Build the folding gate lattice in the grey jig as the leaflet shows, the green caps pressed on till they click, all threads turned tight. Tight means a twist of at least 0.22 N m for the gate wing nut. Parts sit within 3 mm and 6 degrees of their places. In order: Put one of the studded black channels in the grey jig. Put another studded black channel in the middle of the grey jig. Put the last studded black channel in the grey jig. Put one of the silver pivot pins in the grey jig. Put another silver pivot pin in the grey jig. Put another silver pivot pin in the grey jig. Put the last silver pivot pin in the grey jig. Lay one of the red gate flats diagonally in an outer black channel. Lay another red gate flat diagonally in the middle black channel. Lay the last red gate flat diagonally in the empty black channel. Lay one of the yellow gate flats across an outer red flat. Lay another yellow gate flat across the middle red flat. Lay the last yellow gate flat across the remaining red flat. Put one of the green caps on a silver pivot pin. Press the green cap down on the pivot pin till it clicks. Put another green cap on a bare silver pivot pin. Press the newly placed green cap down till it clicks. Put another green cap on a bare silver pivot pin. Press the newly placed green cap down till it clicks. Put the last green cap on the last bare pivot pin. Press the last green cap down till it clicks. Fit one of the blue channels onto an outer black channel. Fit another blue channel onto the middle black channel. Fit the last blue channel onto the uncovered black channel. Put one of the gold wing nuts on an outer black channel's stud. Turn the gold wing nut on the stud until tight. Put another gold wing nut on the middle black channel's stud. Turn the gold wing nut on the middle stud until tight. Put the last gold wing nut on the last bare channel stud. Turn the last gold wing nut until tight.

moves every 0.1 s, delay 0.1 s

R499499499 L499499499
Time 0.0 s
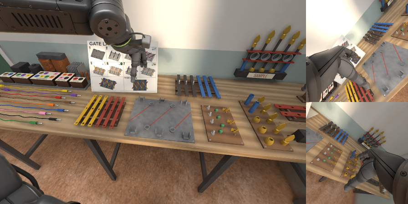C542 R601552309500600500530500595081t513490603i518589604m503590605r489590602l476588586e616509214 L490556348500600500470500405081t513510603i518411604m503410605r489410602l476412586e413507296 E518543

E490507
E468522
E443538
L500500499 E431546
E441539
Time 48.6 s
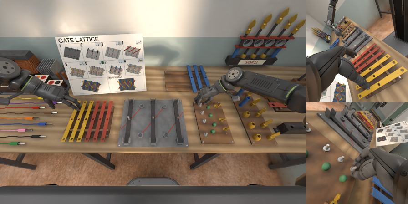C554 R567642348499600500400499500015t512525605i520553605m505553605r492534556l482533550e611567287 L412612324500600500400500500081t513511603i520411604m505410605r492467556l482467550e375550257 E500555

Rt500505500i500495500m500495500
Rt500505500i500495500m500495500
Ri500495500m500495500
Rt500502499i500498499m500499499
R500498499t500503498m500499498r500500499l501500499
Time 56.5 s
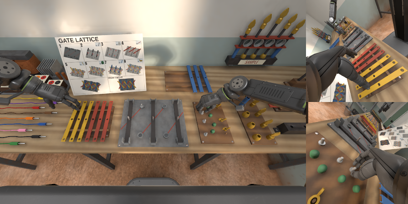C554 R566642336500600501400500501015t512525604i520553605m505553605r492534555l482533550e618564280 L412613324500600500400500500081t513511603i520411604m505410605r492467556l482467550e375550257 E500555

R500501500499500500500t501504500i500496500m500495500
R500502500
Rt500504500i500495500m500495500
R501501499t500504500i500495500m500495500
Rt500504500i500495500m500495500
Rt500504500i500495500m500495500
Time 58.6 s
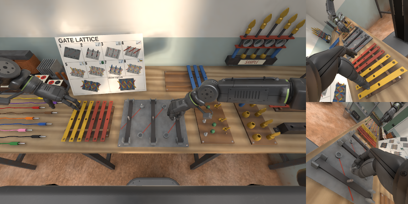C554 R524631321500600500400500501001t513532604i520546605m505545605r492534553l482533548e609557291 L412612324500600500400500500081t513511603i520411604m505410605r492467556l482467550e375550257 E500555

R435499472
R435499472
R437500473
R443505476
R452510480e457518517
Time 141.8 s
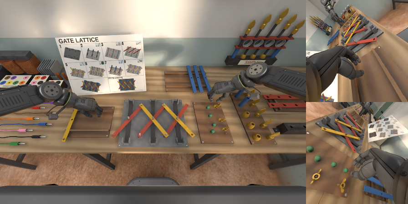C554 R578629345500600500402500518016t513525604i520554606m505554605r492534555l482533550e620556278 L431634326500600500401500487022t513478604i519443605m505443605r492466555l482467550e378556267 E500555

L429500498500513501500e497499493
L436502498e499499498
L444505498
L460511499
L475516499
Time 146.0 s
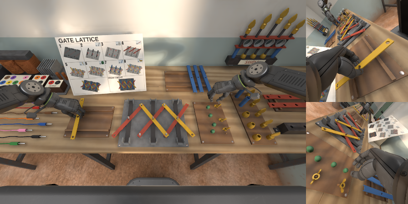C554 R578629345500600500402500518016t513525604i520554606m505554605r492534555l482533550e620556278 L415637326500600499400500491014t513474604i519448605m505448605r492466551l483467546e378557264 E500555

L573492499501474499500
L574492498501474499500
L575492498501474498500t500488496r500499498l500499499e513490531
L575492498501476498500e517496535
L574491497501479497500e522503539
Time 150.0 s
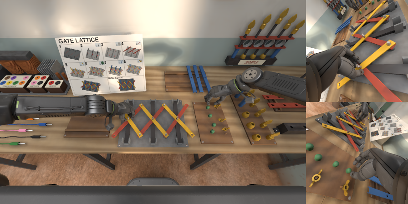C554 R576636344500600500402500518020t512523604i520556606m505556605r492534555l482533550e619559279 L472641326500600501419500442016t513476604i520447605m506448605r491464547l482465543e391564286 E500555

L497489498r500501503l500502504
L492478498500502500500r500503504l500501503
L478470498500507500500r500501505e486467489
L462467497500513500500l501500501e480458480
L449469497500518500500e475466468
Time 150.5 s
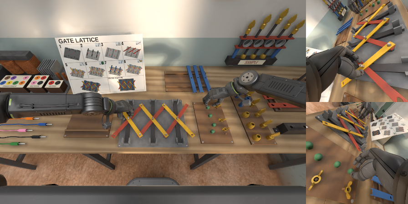C554 R575638344500600500402500518020t512523604i520556606m505556605r492534555l482533550e618560279 L470636326499600501418500443020t513477604i520444605m506444605r492467551l482467546e389560285 E500555

L441471497500520500500r500500502l500500501e474480460
L438474497499522500500l500500501
L437475497499523499500r500500502l500500501
L437475496499525499500l500500501
L437475496499525499500l500500501
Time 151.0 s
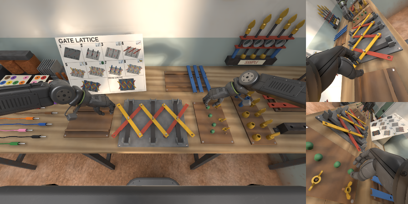C554 R576638344500600500402500518020t512523604i520556606m505556605r492534555l482533550e618560279 L450627325498600500407498463020t513477604i520444605m506444605r492466555l482467548e380551270 E500555

L437475496499524499500l500500501
L438476496499522499500l500500501
L444478496500517499500
L450481496l501500501
L459485496
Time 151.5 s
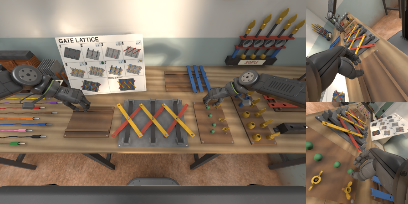C554 R576638344500600500402500518020t512523604i520556606m505556605r492534555l482533550e619560279 L424617324500600500400500496020t513477604i520444605m506444605r492466556l482467549e376551260 E500555

L468488497
L480492498
hold
L496498499
hold
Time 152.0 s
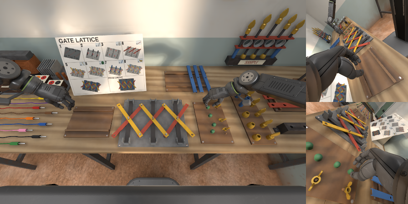C554 R576638344500600500402500518020t512523604i520556606m505556605r492534555l482533550e619560279 L413612324500600500400500500020t513477604i520444605m506444605r492466556l482467550e375551256 E500555

hold
hold
R500501501
R500504503
R500509503
R500512502
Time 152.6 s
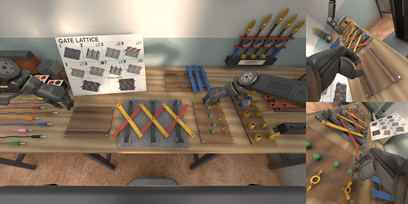C554 R575639344500600500402500518020t512523604i520556606m505556605r492534555l482533550e618561280 L412612324500600500400500500020t513477604i520444605m506444605r492466556l482467550e375551256 E500555

R501513500
R500512499
R500509499
R500505499
hold
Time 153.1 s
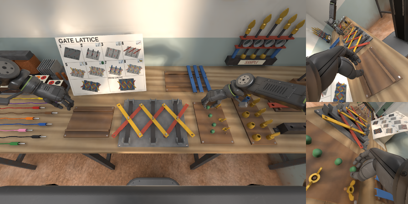C554 R575643345500600500402500518020t512523604i520556606m505556605r492534555l482533550e617563281 L412612323500600500400500500020t513477604i520444605m506444605r492466556l482467550e375551256 E500555

hold
hold
R501501499t500503500i500496500m500497500
R501503499t500505500i500494500m500495500
Ri500494500
R500502499t500504500i500494500m500495500
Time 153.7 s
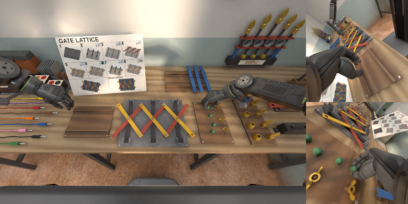C554 R576644345500600500402500518014t512526604i520552606m505553605r492534555l482533550e617564281 L412612324500600500400500500020t513477604i520444605m506444605r492466556l482467550e375551256 E500555

Rt500499500i500499500m500495500
Rt500501500i499498499m500499500
Rt501506498i499496498m500499499
R500498499t501512496i499494498m500498498r500500498l500500498
R495490499t501511497i499495499
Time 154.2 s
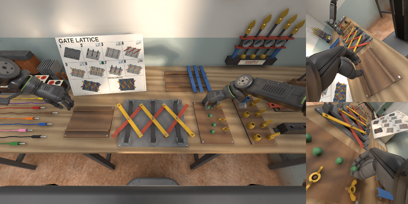C554 R576645345500600500402500518011t512526605i520549605m505550605r492534555l482533550e616564281 L412612324500600500400500500020t513477604i520444605m506444605r492466556l482467550e375551256 E500555

R487481499r500500497e501488502
R470479499i499494498l501500498e497487508
R453481499m500496499r500500498e492487514
R440487499499500501500r500500498l501501498e485492521
R434491500m500496498r500500498l500500498e480495525
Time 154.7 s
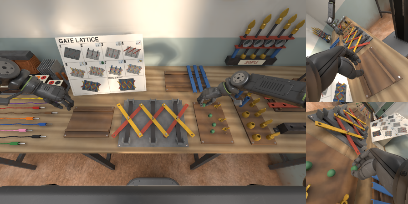C554 R566639345500600500402500518010t512527604i521549606m505550605r492534552l483533547e616560283 L412612324500600500400500500020t513477604i520444605m506444605r492466556l482467550e375551256 E500555

R431493500i498494498r500500498e475495529
R431494499t502510497r500500498l500500498e473494529
R431494499t502511497e468492532
R431494499t502512496m500496498r499501498e465493532 Le500498503
R430495499l500501499e460492532
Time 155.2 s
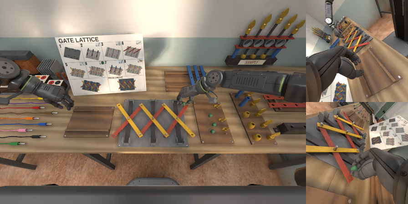C554 R542637345500600499402500518010t512527604i520549606m505550605r492534549l482533544e607558293 L412612323500600500400500500020t513477604i520444605m506444605r492466556l482467550e375551256 E500555

R430495499i499493497
R431495499t502511497r500501499
R431495499
R432495499e447493525
R434495499
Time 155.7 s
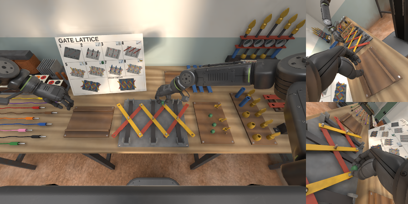C554 R515635345500600499402500518009t512527604i521549605m505550605r492535547l482534543e590555306 L412612323500600500400500500020t513477604i520444605m506444605r492466556l482467550e375550256 E500555

R440496499
R447499499
R460503499
R472507498
R484507498
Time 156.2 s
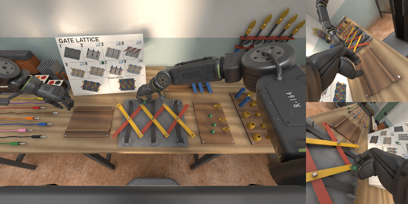C554 R492634346500600499402500518009t512527604i521549605m505550605r492535547l482534543e572554312 L412612323500600500400500500020t513477604i520444605m506444605r492466556l482467550e375550256 E500555

R493504499
R498501499
R500500499501500500500
R501499499
R501499499
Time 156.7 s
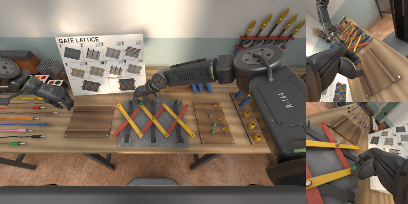C554 R488636346500600500402500518009t512527604i521549605m505550605r492535547l482534543e568555313 L412612323500600500400500500020t513477604i520444605m506444605r492466556l482467550e375550256 E500555

hold
Rt503512496i498493498r500501499l500501500
hold
R502499499
hold
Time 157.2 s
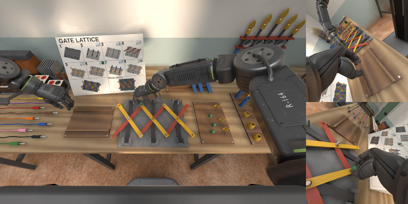C554 R488636346500600500402500518009t513528604i521550606m505550605r492536547l482535543e568555313 L412612323500600500400500500020t513477604i520444605m506444605r492466556l482467550e375550256 E500555

hold
hold
R502501499
R502503499
R502506500
R501508499e496504500
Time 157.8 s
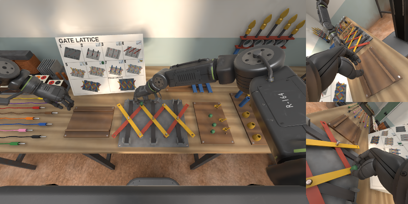C554 R488637346500600500402500518009t513528604i521550606m505550605r492536547l482535543e568555313 L412612323500600500400500500020t513477604i520444605m506444605r492466556l482467550e375550256 E500555

R501507499e497505500
Re497501500
hold
hold
Rt501511497
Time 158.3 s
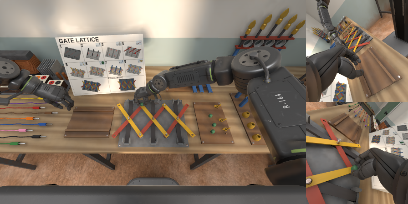C554 R488639346500600500402500518009t513528604i521550606m505550605r492536547l482535543e567557313 L412612323500600500400500500020t513477604i520444605m506444605r492466556l482467550e375550256 E500555

hold
Rt500508498i499494498m500497499
R501501499t500503499i500498499m500499499
R501502499t501500500i500501500m500501500
Rt501499500i500502500m500501500
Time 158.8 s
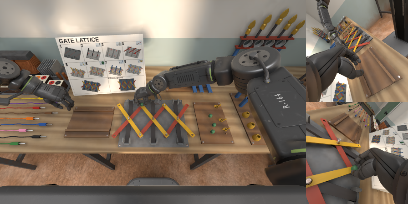C554 R488640346500600500402500518010t512527604i521550606m505550605r492536547l482535543e567557313 L412613323500600500400500500020t513477604i520444605m506444605r492466556l482467550e375550256 E500555

Rt501498500i500502500m500502500
R500494499t500498500i500502500m500502500
R498489499t500497500i500503500m500504500
R495486500i499504500m500503500r500500501l500500501
R491487500r500500503e495499501
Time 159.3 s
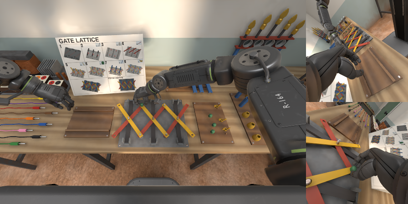C554 R488638346500600500402500518017t513524604i521554606m505554605r492536547l482535543e567556313 L412613323500600500400500500020t513477604i520444605m506444605r492466556l482467550e375550256 E500555

R488491500r500499503l501498503e493505501
R488496501r500498505l500499503e491509501
R492503500r500499503l501498505e493510500
R496508500t500499500l500499503
R499510499r500500502l501499502
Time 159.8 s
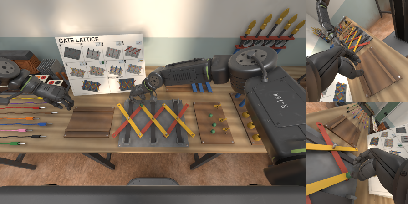C554 R484636347500600500402500518020t513523604i520556606m506556605r492534552l482534547e565556313 L412612323500600500400500500020t513477604i520444605m506444605r492466556l482467550e375550256 E500555

R500513499l500500501
R500514500l500500501
R500515500r500500502l500500501
Rt500501501
hold
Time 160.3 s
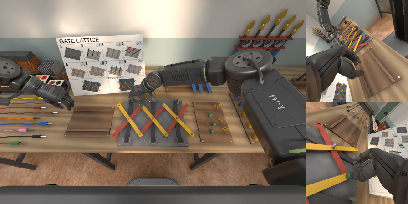C554 R483637348500600500402500518022t513521604i520556606m506556605r492534554l482533549e563558315 L412612324500600500400500500020t513477604i520444605m506444605r492466556l482467550e375550258 E500555

Rt499502501
hold
Rt499503501
hold
Rt499503501
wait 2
Rt499503500
hold
Rt499503500
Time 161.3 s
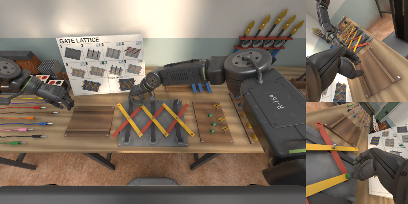C554 R483637348501600500402501518021t513522605i520556606m506556605r492534555l482533550e562558315 L412612324500600500400500500020t513477604i520444605m506444605r492466556l482467550e375550258 E500555

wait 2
Rt499503500
hold
Rt499503500
hold
R501510498
R501502499
R506496498
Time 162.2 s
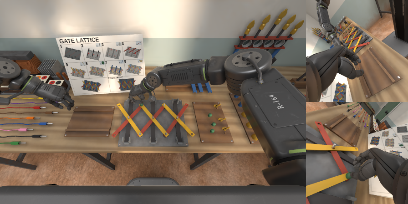C554 R483637348501600500402501518021t512523604i520556606m506556605r492534555l482533550e562558315 L412612324500600500400500500020t513477604i520444605m506444605r492466556l482467550e375550258 E500555

R516490496
R531488494
R549489490500498501500t500499500e546489491
R562494488500497501500t501498500
R568498487500496501500t501497500
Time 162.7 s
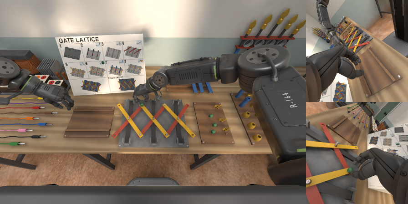C554 R491634346500600500402500518018t512525605i520556606m506556605r492534555l482533550e572555312 L413612323500600500400500500020t513477604i520444605m506444605r492466556l482467550e375550256 E500555

R571500488500495500500
R572501488500495500500e558506472
R572501487500495500500e556506468
R572502486499495500500e551507466
R573502487499495500500e548508463
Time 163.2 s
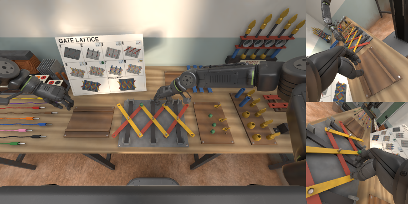C554 R517633341499600501401499512021t513522605i520556606m506556605r492534555l482533550e595555303 L412612323500600500400500500020t513477604i520444605m506444605r492466556l482467550e375550256 E500555

R573502487499494499500e543506463
R573502487500494499500e540505461
R572501487500494499500e536504461
R572501488500495500500e531503463
R571502488499496500500e527502464
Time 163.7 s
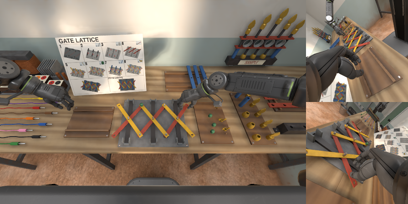C554 R542634337500600500400500506021t513522605i520556606m506556605r492534555l482533550e612558288 L412612323500600500400500500020t513477604i520444605m506444605r492466556l482467550e375550256 E500555

R567502489499497500500e522502468
R561503489e518500472
R550506491e512501480
R537509493
R523510495
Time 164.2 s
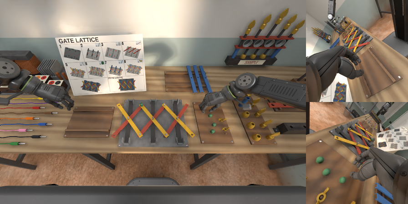C554 R570635333499600500400499501021t513522605i520556606m506556605r492534555l482533550e621558276 L412612324500600500400500500020t513477604i520444605m506444605r492466556l482467550e375550256 E500555

R513507497
hold
hold
hold
hold
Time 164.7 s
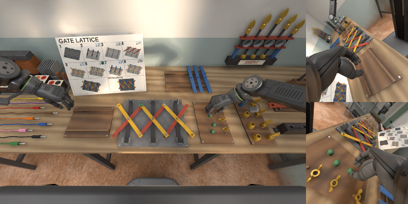C554 R576638332500600500400500501021t513522605i520556606m506556605r492534555l482533550e622559274 L412612324500600500400500500020t513477604i520444605m506444605r492466556l482467550e375550256 E500555

hold
hold
R498500500
hold
hold
R500500499
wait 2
R500504499501499500500
R500509499
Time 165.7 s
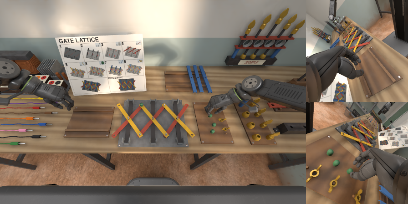C554 R575638332500600500400500501021t513522605i520556606m506556605r492534555l482533550e622559274 L412612324500600500400500500020t513477604i520444605m506444605r492466556l482467550e375550256 E500555

R500515500
R500517500
R500514500
R500508499
hold
